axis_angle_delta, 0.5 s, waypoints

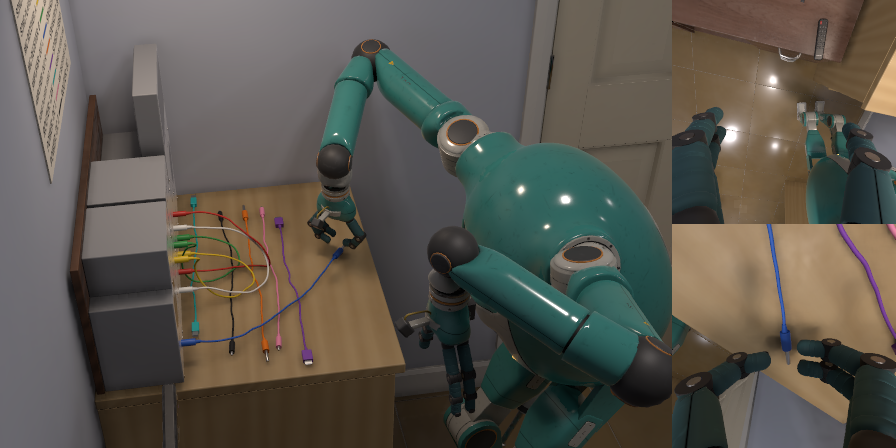R 323 -339 44, -7 -13 -99, 65 -76 6, 25, tips 0 -22 129, 12 21 131, -12 21 130. L 366 311 261, 0 0 -100, 0 -100 0, 126, tips 0 75 145, 12 -74 147, -12 -74 147. Base. Camera 847 1272 1305, -25 -77 -58, -95 31 -1

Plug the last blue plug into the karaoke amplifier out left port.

right position: 0.1 -0.2 -3.7; rotation: 0.00 0.01 1.00 3.2; gripper: 1.9; thumb: 0.0 0.5 0.0; index: 0.0 -0.4 0.0; middle: 0.0 -0.4 0.0
left position: 0.0 0.0 0.0
base: 0.0 0.0 0.0
